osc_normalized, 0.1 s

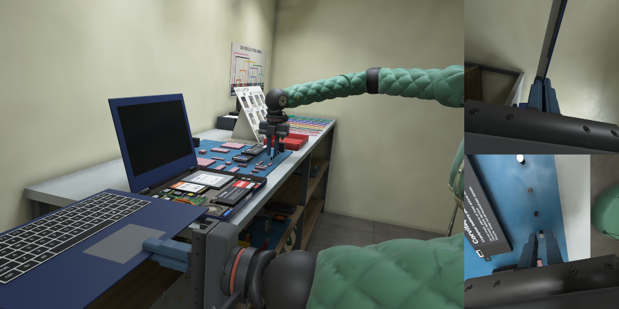R 735 -320 35, 0 0 -100, -100 0 0, 15. L 654 613 89, 100 0 0, 0 0 100, 3. Base. Camera 392 999 343, 35 -91 -23, -93 -37 6

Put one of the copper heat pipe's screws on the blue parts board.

[0.007, 0.079, 0.037, 0.000, 0.000, 0.000, 0.74, 0.000, 0.000, 0.000, 0.000, 0.000, 0.000, 1.00, 0.000, 0.000, 0.000]
